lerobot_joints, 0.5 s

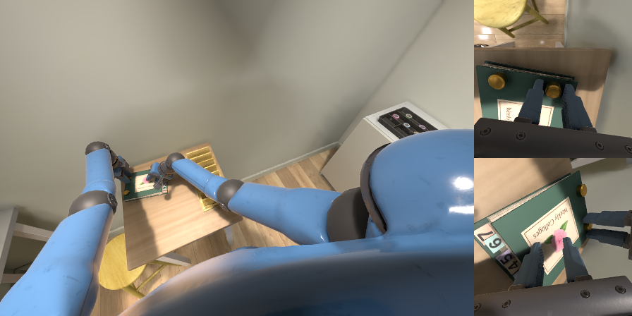R joints -31 38 41 38 -46 32, 610 218 849, 25 67 -70, 24 66 72, 30. L joints 12 48 31 0 -80 -109, 666 336 841, 0 1 -100, 99 -14 0, 30. Torso joints 706. Base. Camera 93 -26 1620, 52 -20 -83, -36 -93 0
{"right_j1.pos": -31.0, "right_j2.pos": 37.5, "right_j3.pos": 40.7, "right_j4.pos": 37.7, "right_j5.pos": -46.2, "right_j6.pos": 32.5, "right_grip.pos": 32, "left_j1.pos": 11.5, "left_j2.pos": 48.3, "left_j3.pos": 31.3, "left_j4.pos": -0.3, "left_j5.pos": -79.7, "left_j6.pos": -109.3, "left_grip.pos": 32, "t1.pos": 706.5, "forward.pos": 0.0, "left.pos": 0.0, "turn_left.pos": 0.0}

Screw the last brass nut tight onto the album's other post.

{"right_j1.pos": -31.1, "right_j2.pos": 38.4, "right_j3.pos": 37.5, "right_j4.pos": 38.4, "right_j5.pos": -45.1, "right_j6.pos": 31.3, "right_grip.pos": 34, "left_j1.pos": 11.6, "left_j2.pos": 49.5, "left_j3.pos": 28.6, "left_j4.pos": -0.1, "left_j5.pos": -78.4, "left_j6.pos": -44.1, "left_grip.pos": 32, "t1.pos": 705.8, "forward.pos": -0.2, "left.pos": -0.1, "turn_left.pos": 0.0}
